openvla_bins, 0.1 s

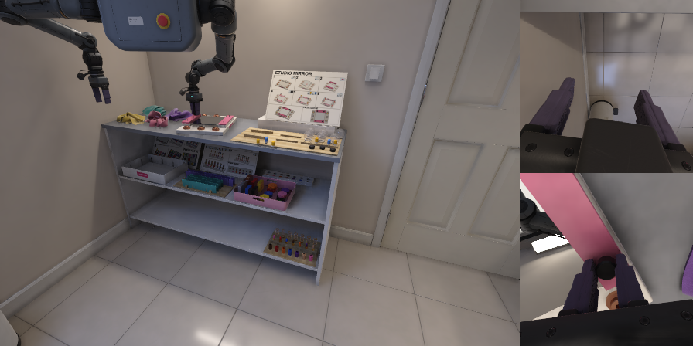R -410 -386 1597, -1 90 43, -88 -21 42, 25. L -853 -394 1358, -1 90 44, 86 24 -46, 76. Base. Camera 1239, 1 -90 -44

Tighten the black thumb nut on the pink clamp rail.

128 128 128 128 128 128 0 128 128 128 128 128 128 207 128 128 128
